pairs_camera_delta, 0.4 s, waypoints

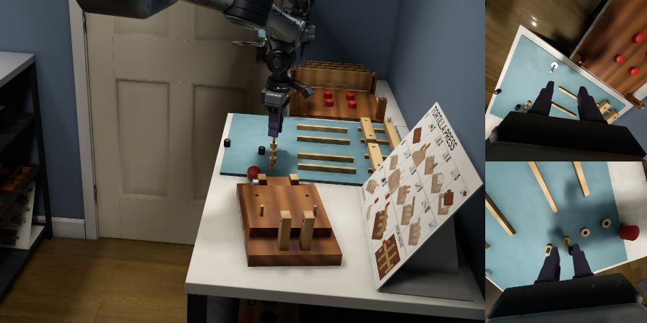R 92 -89 1694, -5 89 45, -33 41 -85, 27. L 166 -314 1899, -6 89 45, 94 -11 33, 46. Base. Camera 759, 5 -89 -45

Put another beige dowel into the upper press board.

R: position x=-4 y=+43 z=+20 | L: position x=+0 y=+0 z=+0 | base forward=+0 left=+0 turn_left=+0.0
